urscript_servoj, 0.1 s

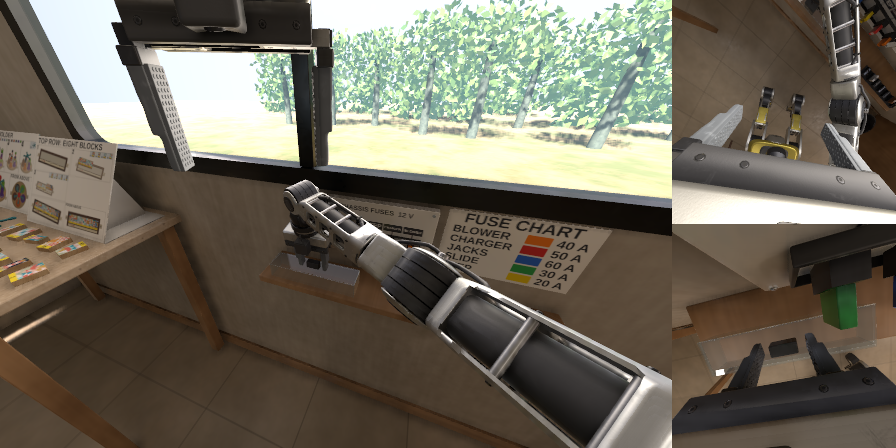R joints 71 -11 -47 36 32 -94 61, 601 -9 61, 16 -8 -98, -45 -90 0, 58. L joints 151 15 -110 85 -32 97 -118, 340 36 412, 0 0 -100, 0 -100 0, 110. Torso joints 301. Base. Camera 130 -11 458, 85 -11 -51, -12 -99 0
servoj([1.2461, -0.1941, -0.8129, 0.6330, 0.5605, -1.6467, 1.0687]) # right
rq_move(121) # right
servoj([2.6388, 0.2637, -1.9275, 1.4752, -0.5653, 1.6966, -2.0596]) # left
rq_move(0) # left
set_torso([0.301])
set_base([0.000, 0.000, 0.0000])

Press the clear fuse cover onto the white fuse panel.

servoj([1.2468, -0.1945, -0.8128, 0.6342, 0.5603, -1.6470, 1.0694]) # right
